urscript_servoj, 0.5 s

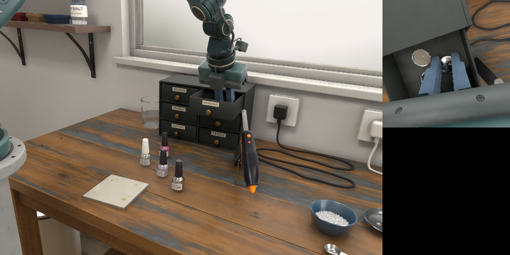R joints 25 42 96 -10 22 -19, 537 -203 142, 37 0 -93, -1 -100 0, 17. Camera -197 -491 368, 83 44 -35, 48 -88 4
servoj([0.4381, 0.7262, 1.6724, -0.1675, 0.3855, -0.3374])
rq_move(215)

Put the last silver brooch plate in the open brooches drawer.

servoj([0.4360, 0.6978, 1.6690, -0.1655, 0.4138, -0.3334])
rq_move(181)
